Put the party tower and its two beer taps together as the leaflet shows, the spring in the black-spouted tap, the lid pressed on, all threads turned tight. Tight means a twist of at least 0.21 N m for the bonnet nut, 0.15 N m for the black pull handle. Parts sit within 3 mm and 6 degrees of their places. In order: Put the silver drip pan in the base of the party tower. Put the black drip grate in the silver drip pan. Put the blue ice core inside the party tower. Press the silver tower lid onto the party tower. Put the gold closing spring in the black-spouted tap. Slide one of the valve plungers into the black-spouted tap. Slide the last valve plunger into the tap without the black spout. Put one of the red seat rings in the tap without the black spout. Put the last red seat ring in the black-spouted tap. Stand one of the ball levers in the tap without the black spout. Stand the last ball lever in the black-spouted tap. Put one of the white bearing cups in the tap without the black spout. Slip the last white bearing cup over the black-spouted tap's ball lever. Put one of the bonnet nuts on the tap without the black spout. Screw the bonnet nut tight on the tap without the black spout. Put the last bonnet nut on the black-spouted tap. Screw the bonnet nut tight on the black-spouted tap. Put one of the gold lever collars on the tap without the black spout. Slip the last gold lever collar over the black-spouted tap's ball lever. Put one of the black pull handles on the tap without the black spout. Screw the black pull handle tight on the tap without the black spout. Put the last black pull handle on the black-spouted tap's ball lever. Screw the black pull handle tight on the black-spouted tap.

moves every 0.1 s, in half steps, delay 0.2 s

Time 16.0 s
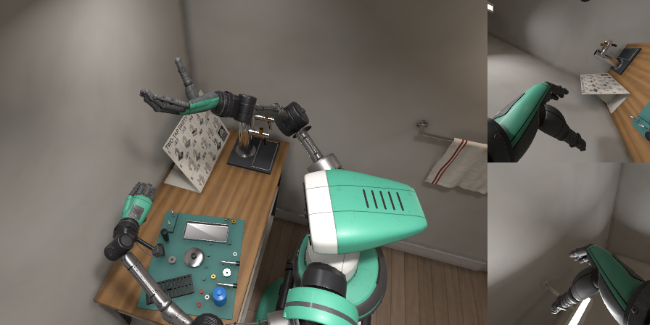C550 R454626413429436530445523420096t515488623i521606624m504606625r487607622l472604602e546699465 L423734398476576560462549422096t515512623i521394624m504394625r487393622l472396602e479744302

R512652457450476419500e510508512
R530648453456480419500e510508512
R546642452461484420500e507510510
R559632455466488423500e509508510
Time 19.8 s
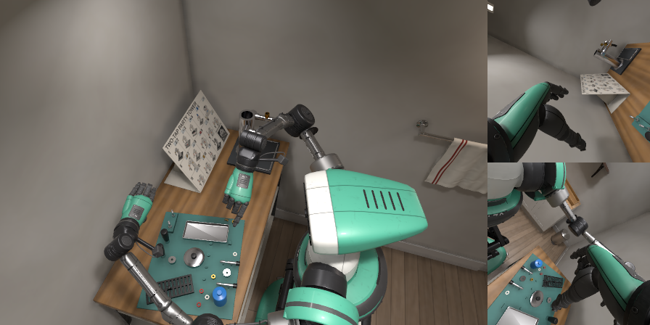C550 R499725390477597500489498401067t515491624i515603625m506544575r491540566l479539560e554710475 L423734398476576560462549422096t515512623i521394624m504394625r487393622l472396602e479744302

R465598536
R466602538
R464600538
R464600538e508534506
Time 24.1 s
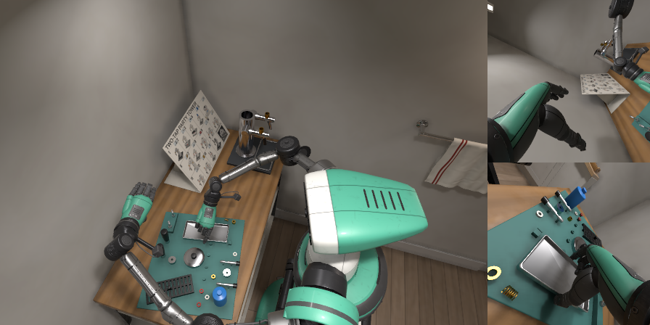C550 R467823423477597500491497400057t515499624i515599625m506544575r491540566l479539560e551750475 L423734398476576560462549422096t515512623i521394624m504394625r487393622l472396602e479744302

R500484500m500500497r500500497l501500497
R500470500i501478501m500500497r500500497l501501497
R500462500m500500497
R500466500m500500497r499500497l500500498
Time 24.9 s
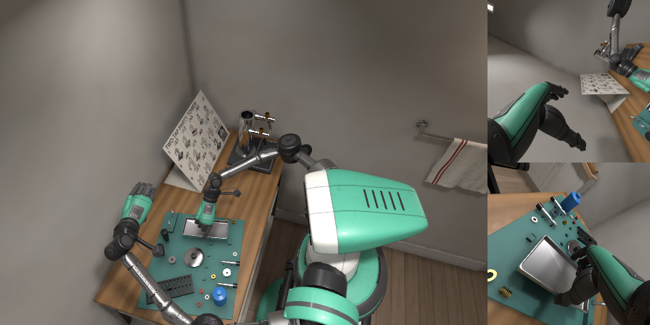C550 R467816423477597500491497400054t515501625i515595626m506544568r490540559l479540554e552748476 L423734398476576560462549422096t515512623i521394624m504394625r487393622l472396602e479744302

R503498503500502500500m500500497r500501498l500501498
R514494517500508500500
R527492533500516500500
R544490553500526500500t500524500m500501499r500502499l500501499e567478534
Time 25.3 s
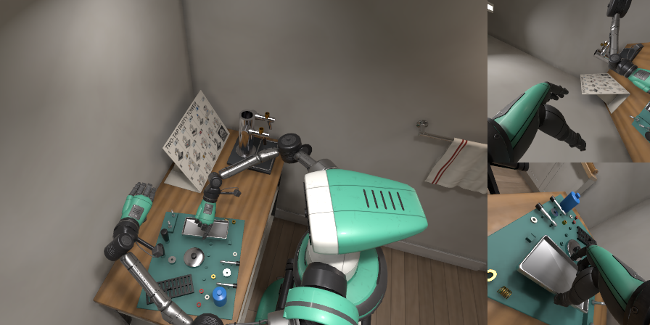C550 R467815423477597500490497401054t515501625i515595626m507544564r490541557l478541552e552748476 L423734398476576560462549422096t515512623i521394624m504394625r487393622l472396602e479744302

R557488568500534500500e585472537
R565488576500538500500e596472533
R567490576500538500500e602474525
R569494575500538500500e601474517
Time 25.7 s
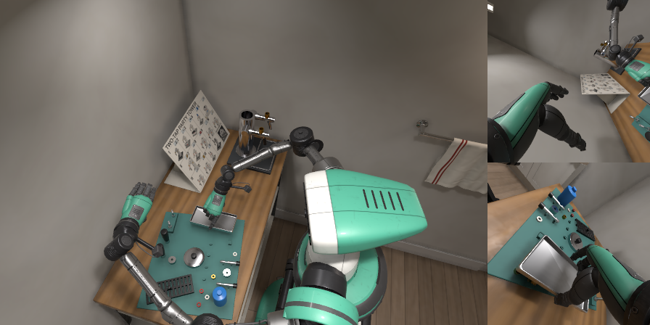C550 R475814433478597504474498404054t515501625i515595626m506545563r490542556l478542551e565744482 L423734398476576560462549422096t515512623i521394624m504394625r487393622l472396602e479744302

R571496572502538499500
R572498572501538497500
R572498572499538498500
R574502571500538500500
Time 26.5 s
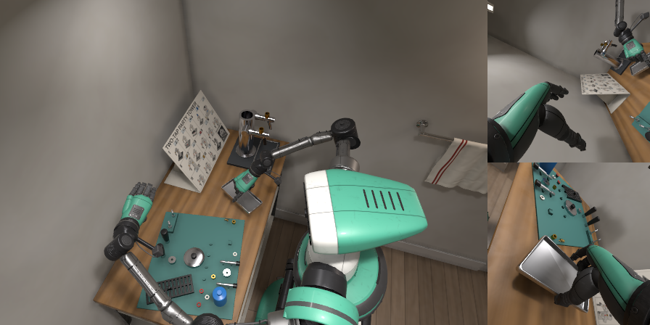C550 R506813465484597516425499434054t515501625i515595626m506545563r490543556l478542551e605733483 L423734398476576560462549422096t515512623i521394624m504394625r487393622l472396602e479744302

R574508569502538499500e566474469
R574510571501540497500e557480468
R571506572500540500500
R567508576500538500500
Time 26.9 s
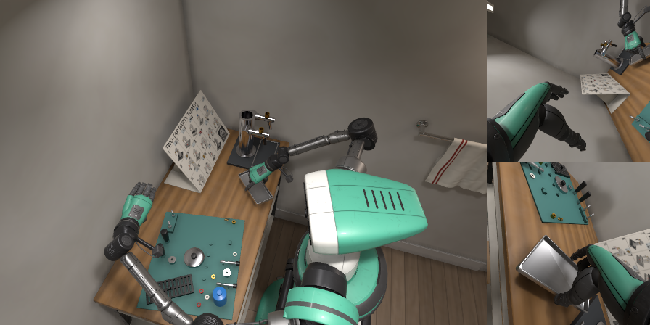C550 R522815479489597521410499457054t515501625i515595626m506545563r490543556l478542551e619727477 L423734398476576560462549422096t515512623i521394624m504394625r487393622l472396602e479744302

R562504579502538499500
R559504584501538497500
R556502585502538499500e519494486
R549502592502538499500
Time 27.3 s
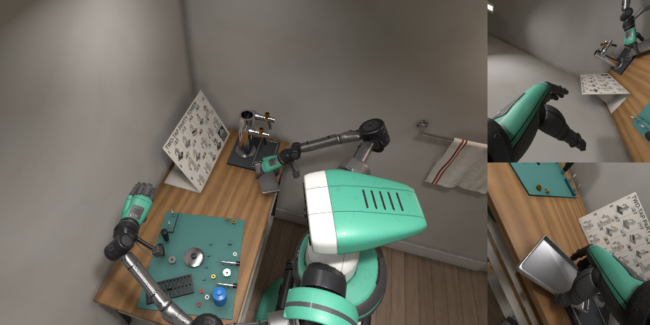C550 R536816495495597523401499484054t515501625i515595626m506545563r490543556l478542551e628723471 L423734398476576560462549422096t515512623i521394624m504394625r487393622l472396602e479744302

R543500593500540500500
R535500594500538500500
R523496593502536499500
R498496580502526499500
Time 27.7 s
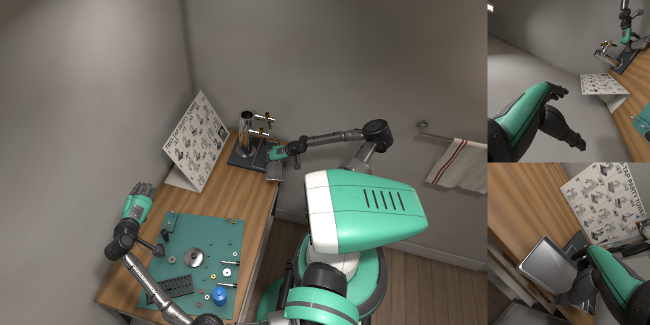C550 R546817514502597523401499512054t515501625i515595626m506545563r490543556l478542551e630722470 L423734398476576560462549422096t515512623i521394624m504394625r487393622l472396602e479744302

R474496566502518499500
R455496550
R447496537
R451496525
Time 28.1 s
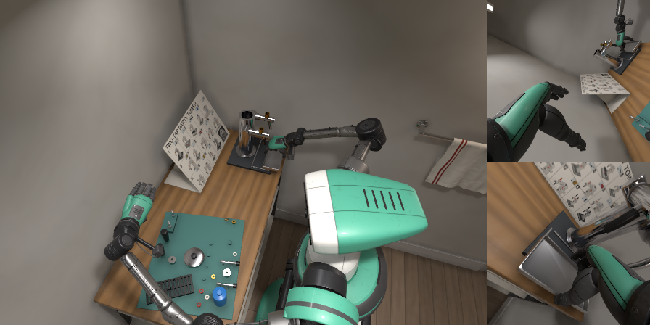C550 R545817530506597523404499529054t515501625i515595626m506545563r490543556l478542551e625724473 L423734398476576560462549422096t515512623i521394624m504394625r487393622l472396602e479744302

R464496518
R478498511
R489498505
R496498501
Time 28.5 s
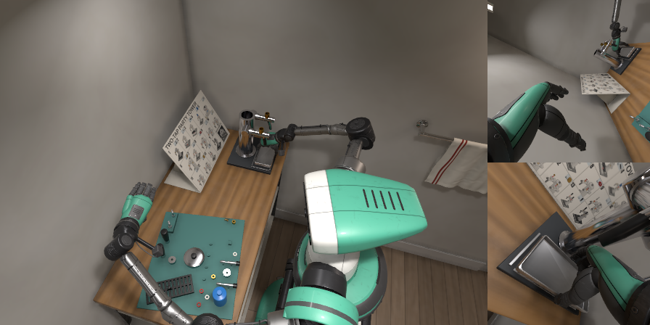C550 R536817534507597523404500529054t515501625i515595626m506545563r490543556l478542551e618727478 L423734398476576560462549422096t515512623i521394624m504394625r487393622l472396602e479744302

hold
R500498500
hold
hold
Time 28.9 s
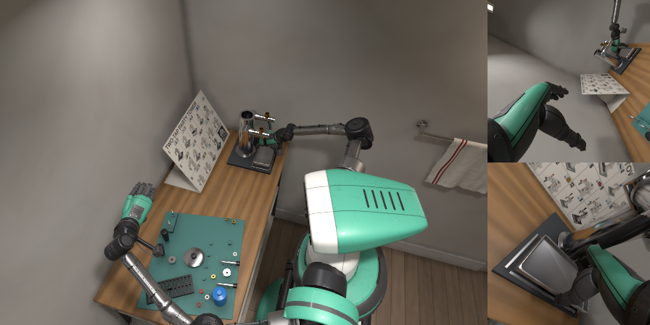C550 R535817535506597523404499528054t515501625i515595626m506545563r490543556l478542551e616728479 L423734398476576560462549422096t515512623i521394624m504394625r487393622l472396602e479744302

R499500496
R498502494500502500500
R498504494
R498504494
R499504496
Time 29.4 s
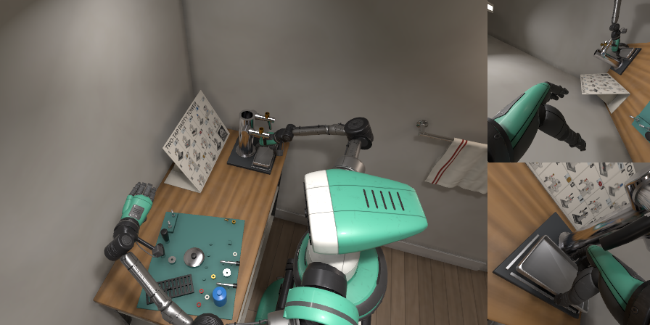C550 R535817535507597523404499529054t515501625i515595626m506545563r490543556l478542551e616728479 L423734398476576560462549422096t515512623i521394624m504394625r487393622l472396602e479744302

R499504498t502524500
hold
hold
hold
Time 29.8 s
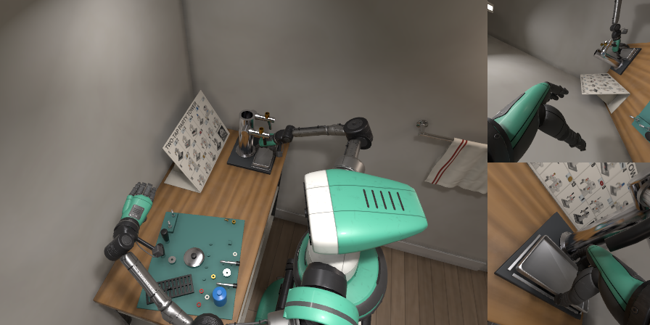C550 R534819534507597523404500529054t515501625i515595626m506545563r490543556l478542551e616728479 L423734398476576560462549422096t515512623i521394624m504394625r487393622l472396602e479744302

hold
hold
hold
R501498497501500502500
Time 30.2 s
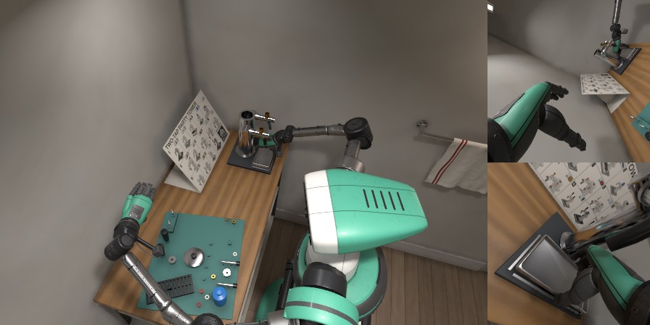C550 R534819534507597523404500529054t516501625i515595626m506545563r490543556l478542551e616728479 L423734398476576560462549422096t515512623i521394624m504394625r487393622l472396602e479744302

R501500497501498504500
R501504497501498504500
R502506499
R502508499501500502500
R500508500
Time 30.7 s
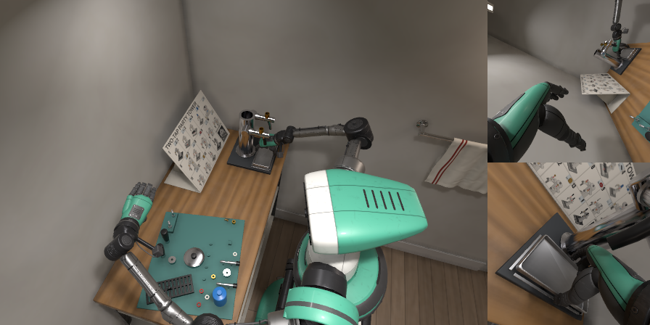C550 R534819534505597524404497528054t516501625i515595626m506545563r490543556l478542551e616728479 L423734398476576560462549422096t515512623i521394624m504394625r487393622l472396602e479744302

hold
R500506500
R500506500
hold
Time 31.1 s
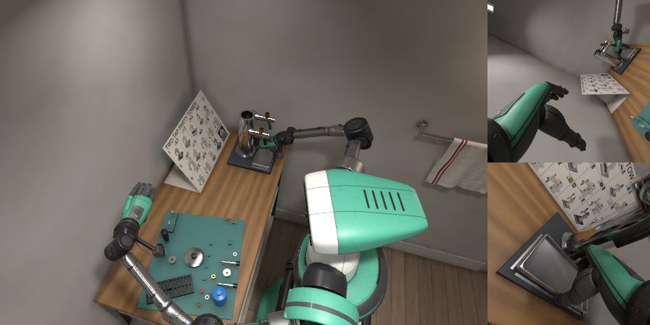C550 R534820534504597524404497529054t515500625i515595626m506545563r490543556l478542551e616728479 L423734398476576560462549422096t515512623i521394624m504394625r487393622l472396602e479744302

hold
R502504499
R502502499
R504502499
R506502498
hold
R500502500
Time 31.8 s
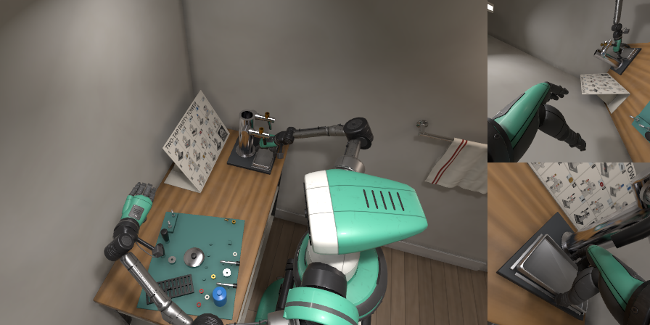C550 R535820534504597524404497529054t515501625i515595626m506545563r490543556l478542551e616728479 L423734398476576560462549422096t515512623i521394624m504394625r487393622l472396602e479744302

R496504501
R492502502
R494502502
R498502501
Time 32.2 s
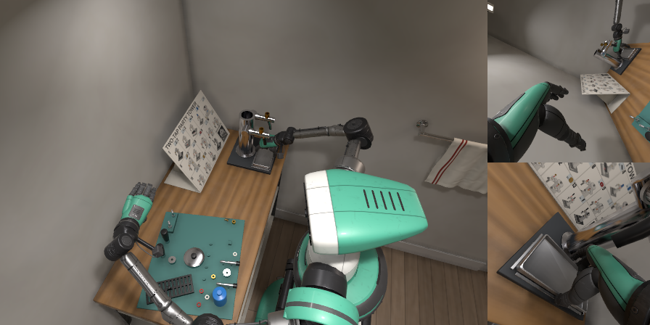C550 R535820534504597524404497529054t515500625i515595626m506545563r490543556l478542551e616728479 L423734398476576560462549422096t515512623i521394624m504394625r487393622l472396602e479744302

R502504499
R502506499
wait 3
R503504497e506506498
R505502494
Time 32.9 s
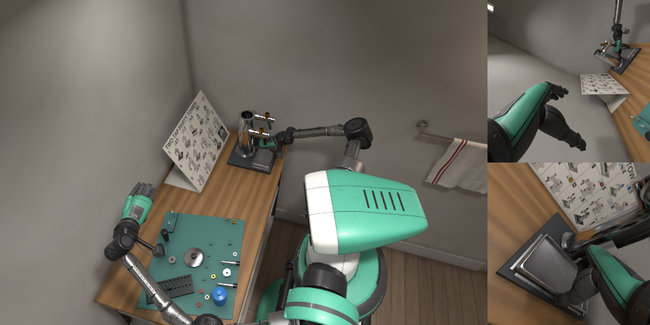C550 R534820534504597524404497529054t515501625i515595626m506545563r490543556l478542551e615728479 L423734398476576560462549422096t515512623i521394624m504394625r487393622l472396602e479744302

R499502498
R492502500
R491502505
R495502506
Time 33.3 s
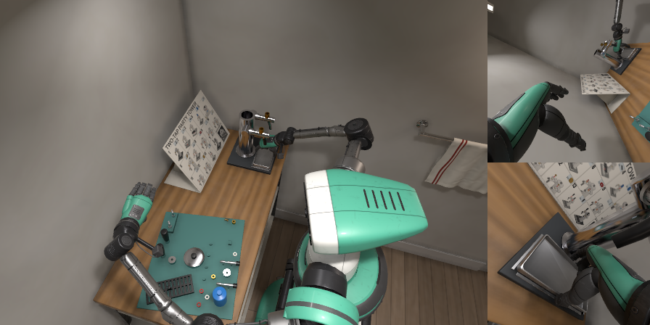C550 R535820534504597524404497529054t514501625i515595626m506545563r490543556l478542551e616729479 L423734398476576560462549422096t515512623i521394624m504394625r487393622l472396602e479744302

R505502503
R510502499
R510502497
hold
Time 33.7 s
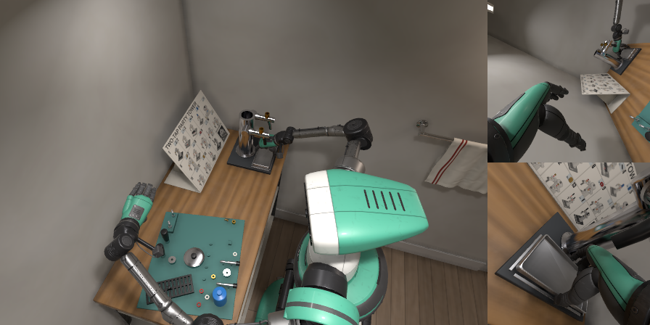C550 R534820534504597524404497529054t515500625i515594626m506545563r490543556l478542551e616729479 L423734398476576560462549422096t515512623i521394624m504394625r487393622l472396602e479744302

R499500498
R496500499
hold
R498502501
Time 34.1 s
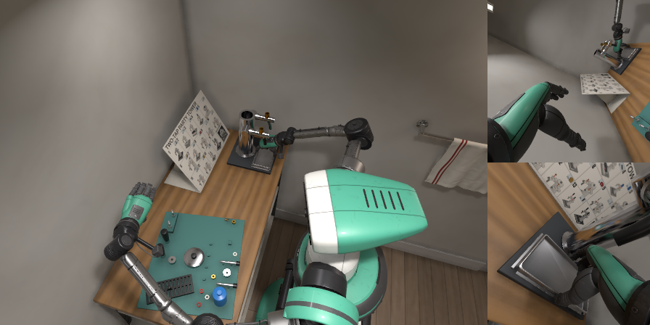C550 R535820534504597524404497528054t515501625i515595626m506545563r490543556l478542551e616729479 L423734398476576560462549422096t515512623i521394624m504394625r487393622l472396602e479744302

hold
hold
Rt500524500
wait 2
Rt500512501i500489501
Rt501500500i501500500
Rt500499500i500501500
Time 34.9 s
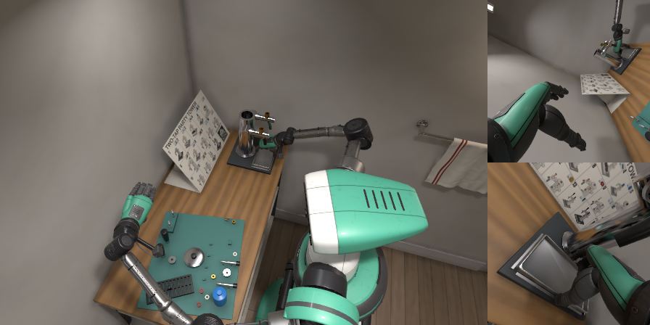C550 R534821534504597524404497529054t515500625i515595626m506545563r490543556l478542551e616729479 L423734398476576560462549422096t515512623i521394624m504394625r487393622l472396602e479744302

Rt500499500i500502500
Rt500499500
Rt500498500i500502500
Rt500497500
hold
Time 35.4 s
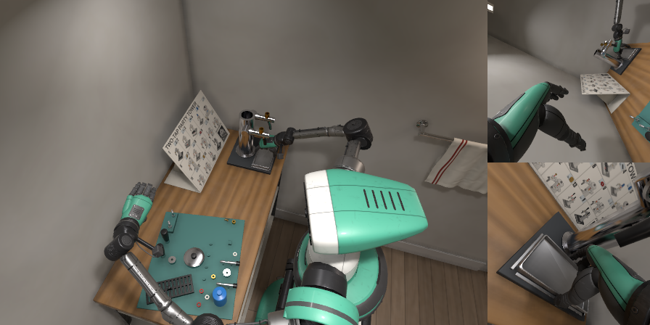C550 R534821534504597524404497528058t515498625i515598626m506545563r490543556l478542551e616729479 L423734398476576560462549422096t515512623i521394624m504394625r487393622l472396602e479744302

R500500500i500499500
Rt501498500m500499502r500499502l500499501
R503490497t500499500i500501500m500499503l500499502
R512472492i500501500
R533466484i500501500m500500503r500500502
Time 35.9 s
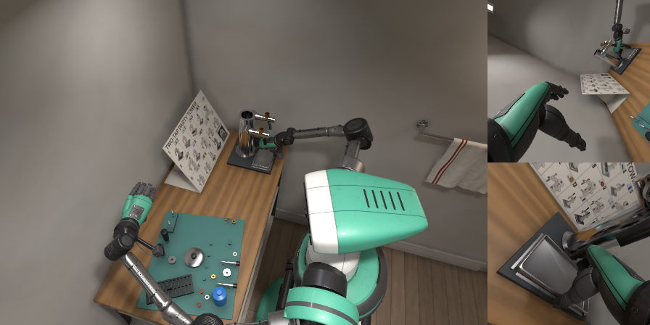C550 R534821534504597524404497528062t515494625i515598626m506545563r490543556l478542551e616729479 L423734398476576560462549422096t515512623i521394624m504394625r487393622l472396602e479744302

R560476469t500499500m500500504r500499504l501499503
R570490462i500501500m500500506r500499504l501499504
R559496467t500499500m500500506r500500504e546480467
R536498481t500499500i500502500r499501503l500500503
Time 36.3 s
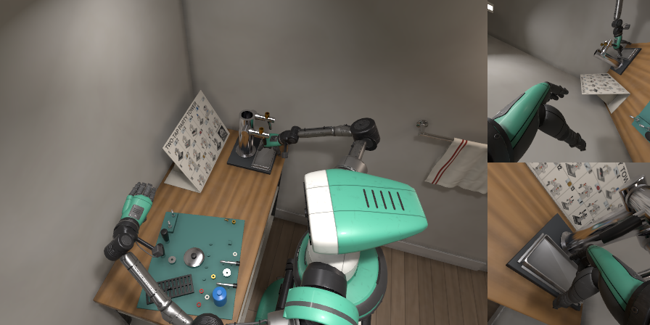C550 R541816531504597524404496528063t515494625i515600626m506544567r490542559l478541553e623725475 L423734398476576560462549422096t515512623i521394624m504394625r487393622l472396602e479744302

R514500491m500500503r500500502
Rr500500502l500500502
hold
Rr500500502
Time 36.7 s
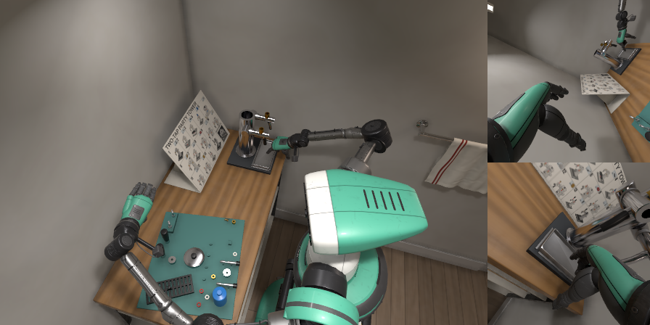C550 R549815526503597524404496529065t515492624i515600625m506544573r490542563l478540557e629722470 L423734398476576560462549422096t515512623i521394624m504394625r487393622l472396602e479744302

R500496487500496500500t500505500i500493500r500499502l501499501
R496490466500490500500t500511500i500487500
R487484437500482500500t500512500i500487500
R477480413498476501500t500511500i500488500
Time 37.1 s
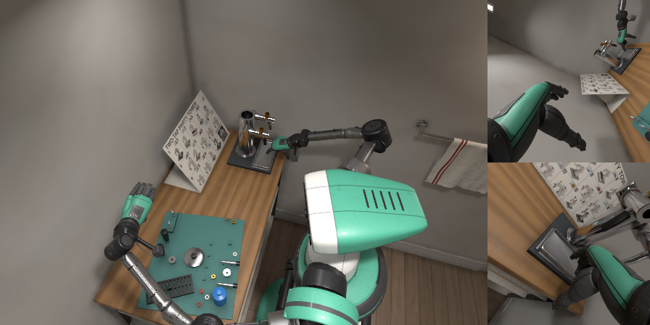C550 R549815526504597524404497528065t515492624i515601625m506544574r490541565l478540559e630722470 L423734398476576560462549422096t515512623i521394624m504394625r487393622l472396602e479744302

R469478399498472501500t500511500i500487500e516490485
R459480395497470499500t500512500i500487500e512496490
R449484396497468499500t500511500i500488500e502502499
R444488400498468501500t500510500i500489500
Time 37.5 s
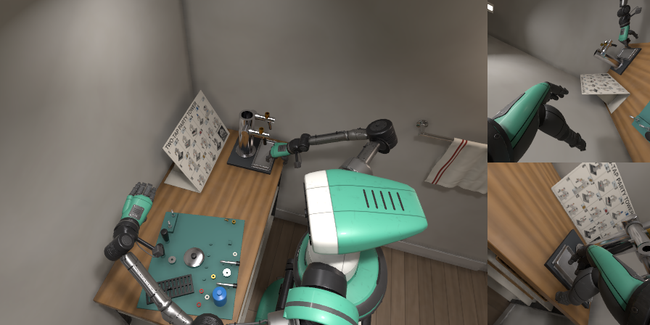C550 R546812512500597524401496515043t515506625i515585625m506544574r490540566l479539559e633719467 L423734398476576560462549422096t515512623i521394624m504394625r487393622l472396602e479744302

R438488402498470501500t500509500i500496500
R436490402498470501500t500509500i500496500
R433492406498468501500t500503499i500494499r500500499
R430496409496468501500t500501500i499498500r499500500
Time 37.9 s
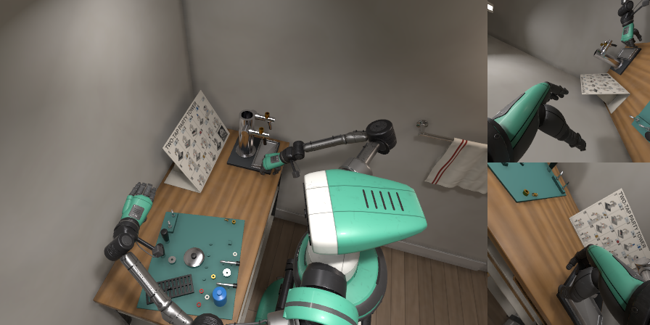C550 R533808489495597523401497490021t515520625i515569625m506544574r490540566l479539559e632720468 L423734398476576560462549422096t515512623i521394624m504394625r487393622l472396602e479744302

R426496410496470501500t500502500i500499500
R425496412498470501500t501511498i501492498m500500498r500500498l500500499
R423496413498470501500t500502500i500500501m500500501r501500500l500500501
R423498415498468501500t500504499i500496499m499500500l500501500
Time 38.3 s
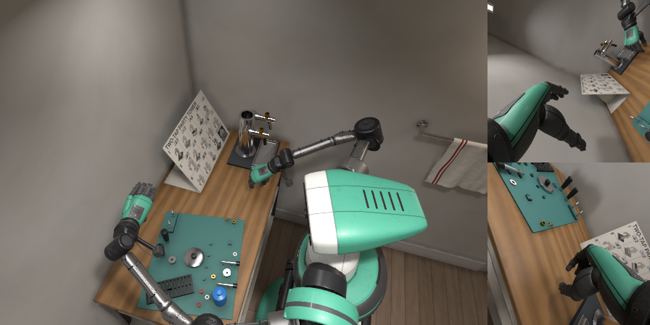C550 R521807472490598520404496471016t515524624i515566625m506544574r490540566l479539559e622725475 L423734398476576560462549422096t515512623i521394624m504394625r487393622l472396602e479744302

R422500415498468501500t499496501i499505501m500500501r500500501l500500501
R420500418498470501500
R418500418498470501500e396536517
R420500418498470501500t500499500e392528508
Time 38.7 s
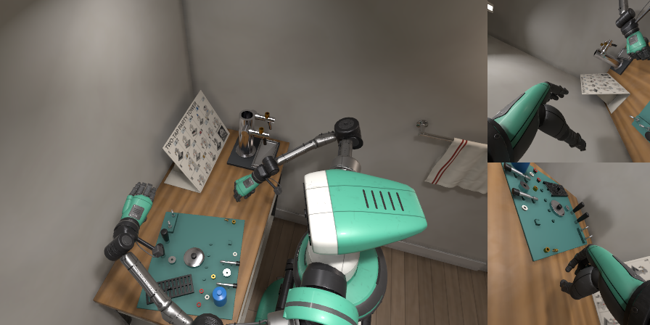C550 R505807454486598516413496451009t515529624i516563625m506544574r491540566l479539559e605733483 L423734398476576560462549422096t515512623i521394624m504394625r487393622l472396602e479744302

R420498416499468503500e389526499
R422502415498470501500
R423502415498470501500
R423502415499470503500
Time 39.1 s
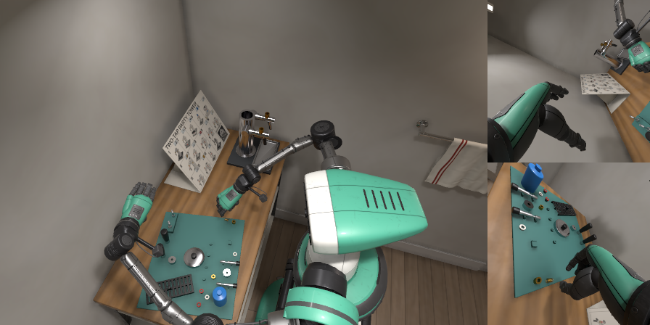C550 R488807437484598512426495433013t515527624i515567625m506544574r490540566l478539560e582739485 L423734398476576560462549422096t515512623i521394624m504394625r487393622l472396602e479744302

R425502414499468503500
R427502412498470501500
R429504411498470501500e402518447
R430506409499470503500e405518437
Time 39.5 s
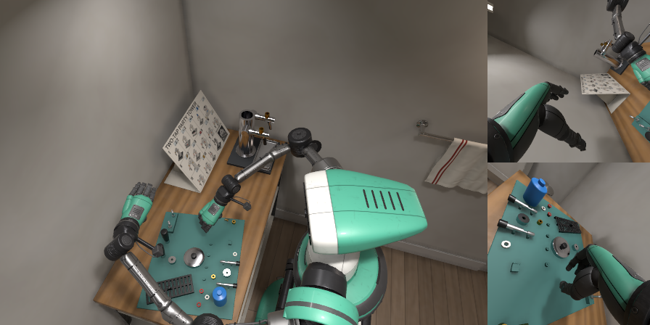C550 R470808417481598506445494417013t515527624i515567625m506544574r490540566l478539560e560745480 L423734398476576560462549422096t515512623i521394624m504394625r487393622l472396602e479744302

R432506408499468503500e411520427
R435506405498470501500e416522417
R437508404498470501500e422522409
R441510403499470503500e424520398
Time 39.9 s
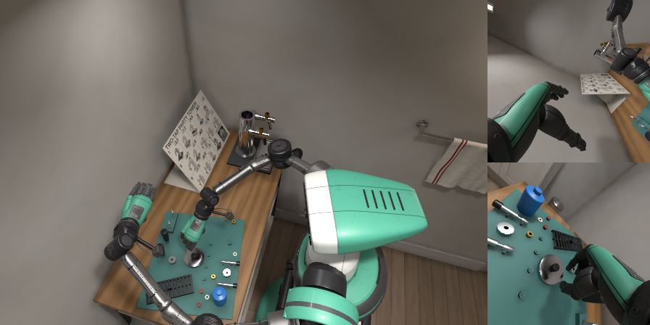C550 R455809399480598501464493407013t515527624i515567625m506544574r490540566l478539560e540749467 L423734398476576560462549422096t515512623i521394624m504394625r487393622l472396602e479744302

R445510404499470503500e432516389
R450508407499472503500
R463510421498476501500
R477508444500484500500
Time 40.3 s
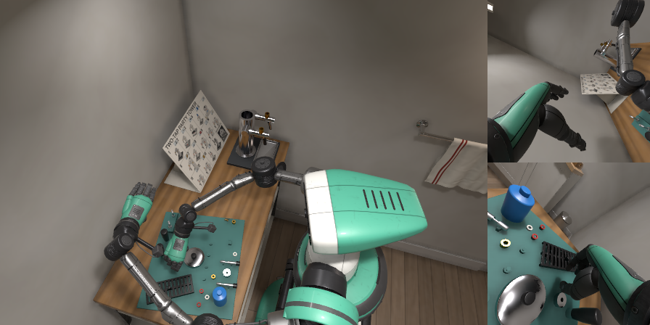C550 R444811381480598496483492402013t515527624i515567625m506544574r490540566l478539560e524753446 L423734398476576560462549422096t515512623i521394624m504394625r487393622l472396602e479744302

R486504469501490502500
R491502484
R496500493
R499500498500500500500
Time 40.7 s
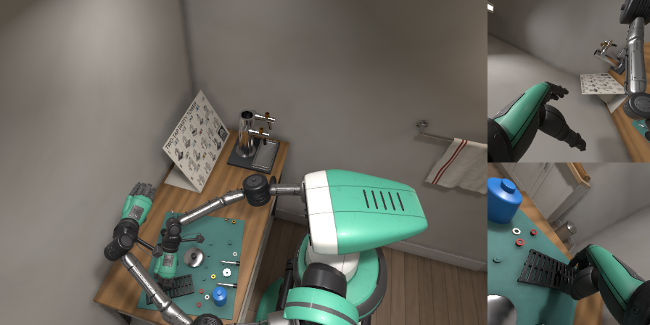C550 R437813366482598492498491400013t515527624i515567625m506544574r490540566l478539560e517754428 L423734398476576560462549422096t515512623i521394624m504394625r487393622l472396602e479744302

hold
hold
hold
hold
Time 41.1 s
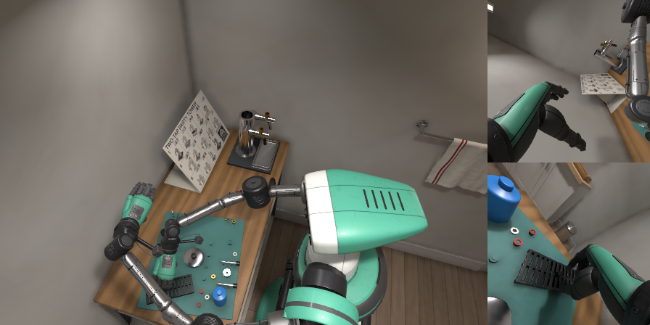C550 R436813365481598492499491400013t515527624i515567625m506544574r490540566l478539560e517754426 L423734398476576560462549422096t515512623i521394624m504394625r487393622l472396602e479744302

R500514492
R499530484500498500500
R499536484
R500530492
R500520500
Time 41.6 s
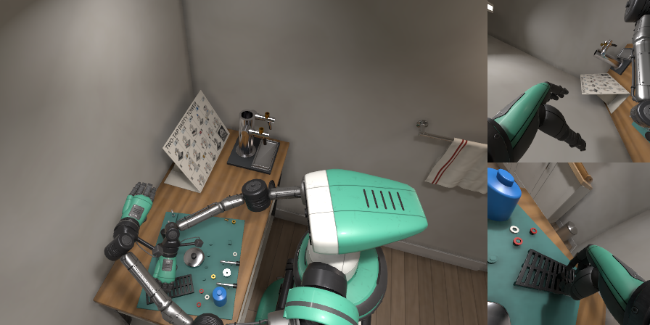C550 R436817363481598491500491400013t515527624i515567625m506544574r490540566l478539560e517755424 L423734398476576560462549422096t515512623i521394624m504394625r487393622l472396602e479744302

R501508502
hold
hold
Rt500502500i500498500
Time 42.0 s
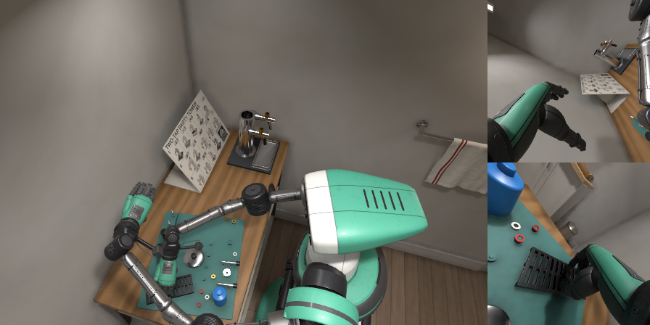C550 R436820362481598491500491400013t515527624i515567625m506544574r490540566l478539560e517757420 L423734398476576560462549422096t515512623i521394624m504394625r487393622l472396602e479744302

Rt500504500i500495500
Rt500504500
Rt500504500i500495500
Rt500504500i500495500
Ri501495500
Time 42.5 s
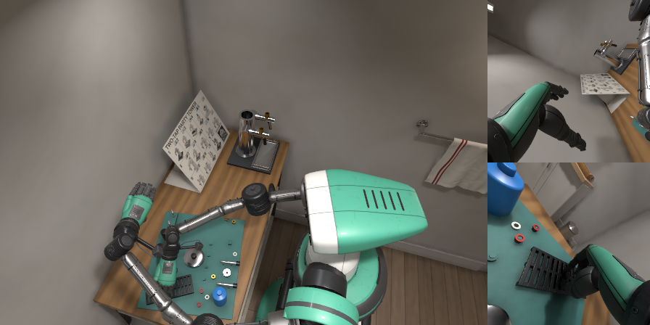C550 R436820362481598491500491400007t515531624i515563625m506544574r490540566l478539560e517757420 L423734398476576560462549422096t515512623i521394624m504394625r487393622l472396602e479744302

Rt500504500
Rt500499500i500498500
Rt501504499i501495498m500500499r500500499l500500499
Rt501508497i501490496m500500497r500500497l501500497
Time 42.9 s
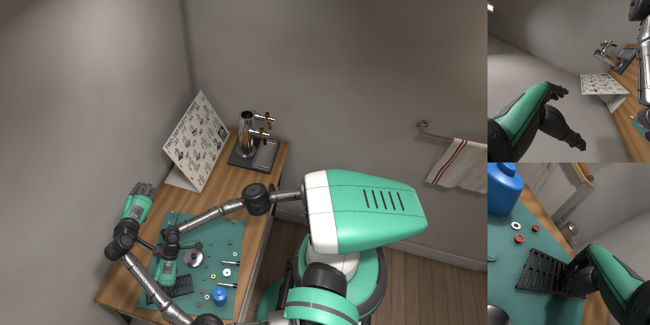C550 R436820362481598491500491400003t515533624i516559626m506544574r490540566l478539560e517757420 L423734398476576560462549422096t515512623i521394624m504394625r487393622l472396602e479744302

R500498500i501491497
R500484500t501509498m500500497r500500497l501501497
R500468500m500500497r500500497l501501497
R500462500m500500497
